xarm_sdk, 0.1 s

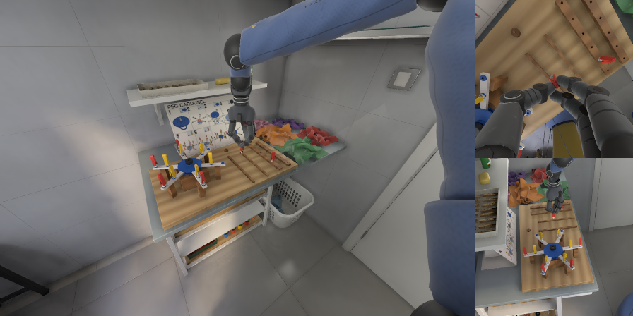R 759 -147 158, 5 -4 -100, -39 -92 2, 0, tips 0 -9 175, 15 13 179, -15 3 175. Base. Head -10 35. Camera 143 -19 515, 80 -14 -58, -17 -99 0
arm.set_servo_cartesian([759.0, -147.4, 158.3, 178.9, -3.3, -22.9])
arm.set_gripper_position(0)
arm.move_thumb(0.0, -9.0, 175.4)
arm.move_index(15.2, 13.4, 178.5)
arm.move_middle(-15.2, 2.6, 174.6)
base.move(0.0, 0.0, 0.0)
head.move(-9.8, 34.9)

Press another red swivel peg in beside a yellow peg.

arm.set_servo_cartesian([736.7, -118.6, 170.5, 178.2, -3.7, -2.6])
arm.move_thumb(0.0, 6.9, 167.7)
arm.move_index(15.2, -5.2, 170.8)
arm.move_middle(-15.2, -3.3, 171.8)
base.move(0.0, -0.1, 0.0)
head.move(-9.7, 35.0)
